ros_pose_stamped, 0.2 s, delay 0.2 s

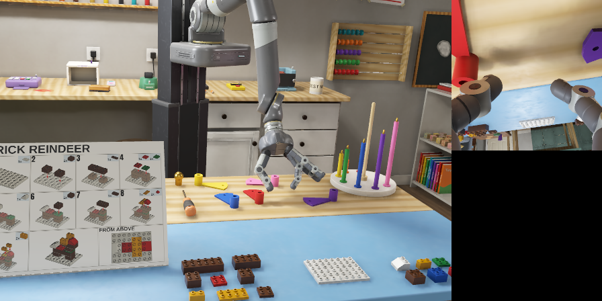R 618 -148 781, 49 -26 -83, 64 76 13, 52, tips 0 -39 176, 30 124 157, 0 37 178, -30 124 157. Base. Camera 1512 -1260 1311, -69 66 -29, 68 73 5
pose: {position: {x: 0.6182, y: -0.1479, z: 0.7815}, orientation: {x: 0.345, y: 0.892, z: -0.036, w: 0.288}}
gripper: {position: 0.0522}
thumb: {thumb_x: 0.0000, thumb_y: -0.0388, thumb_z: 0.1757}
index: {index_x: 0.0303, index_y: 0.1244, index_z: 0.1573}
middle: {middle_x: 0.0000, middle_y: 0.0367, middle_z: 0.1784}
ring: {ring_x: -0.0303, ring_y: 0.1244, ring_z: 0.1573}
base: {forward: 0.0000, left: 0.0000, turn_left: 0.000}

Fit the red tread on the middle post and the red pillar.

pose: {position: {x: 0.6126, y: -0.1495, z: 0.7867}, orientation: {x: 0.348, y: 0.891, z: -0.039, w: 0.288}}
thumb: {thumb_x: 0.0000, thumb_y: -0.0387, thumb_z: 0.1764}
index: {index_x: 0.0303, index_y: 0.1247, index_z: 0.1572}
middle: {middle_x: 0.0000, middle_y: 0.0368, middle_z: 0.1785}
ring: {ring_x: -0.0303, ring_y: 0.1246, ring_z: 0.1572}
base: {forward: -0.0001, left: 0.0000, turn_left: 0.000}
